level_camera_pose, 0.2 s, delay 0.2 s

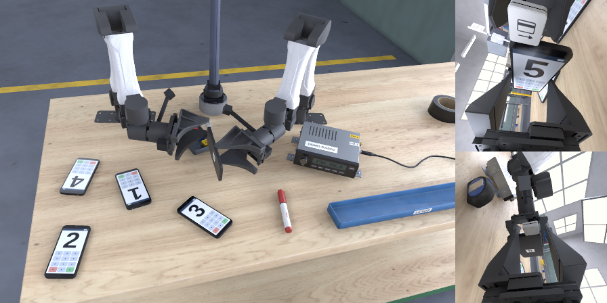R -27 619 801, 100 4 -9, 2 -98 -20, 50. L 11 654 732, -72 14 -68, -2 98 21, 67. Camera 765, 4 66 75, 100 -6 0
R493655450600504491502402480050 L503663433428514432498598521067

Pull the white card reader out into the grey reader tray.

R494655450600505491503402479039 L503663433428514432498598521057
